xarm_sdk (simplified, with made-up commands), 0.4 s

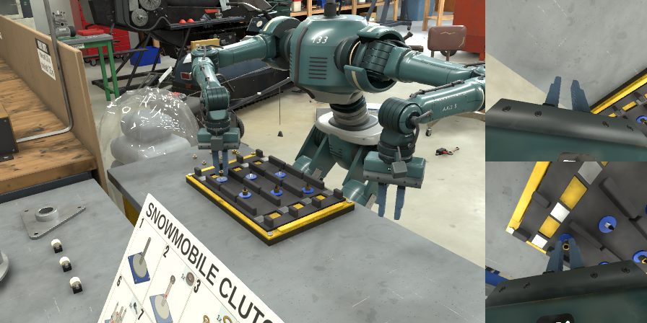R 477 60 59, 0 1 -100, -79 62 0, 12. L 345 538 102, 1 0 -100, 51 -86 0, 21. Base. Camera 1019 1070 585, -48 -78 -40, -84 54 -5
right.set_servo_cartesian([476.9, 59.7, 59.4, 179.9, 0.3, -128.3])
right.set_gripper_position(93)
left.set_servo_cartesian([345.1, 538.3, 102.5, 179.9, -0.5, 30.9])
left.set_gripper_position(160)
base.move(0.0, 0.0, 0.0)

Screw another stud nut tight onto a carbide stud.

right.set_servo_cartesian([477.1, 59.6, 53.0, 180.1, 0.3, -136.8])
right.set_gripper_position(2)
base.move(0.1, 0.0, 0.0)
